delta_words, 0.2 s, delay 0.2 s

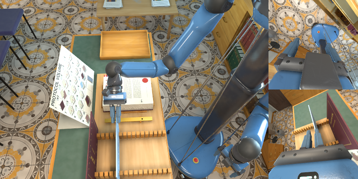R -77 820 387, 4 62 -79, -99 13 6, 15. L 416 938 227, 0 100 0, -48 0 88, 94. Base. Camera 1105, 1 83 56, 100 -1 0

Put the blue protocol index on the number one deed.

R right 2 down 10 near 70 tipaway 6 ccw 7 tipleft 7 B500500500
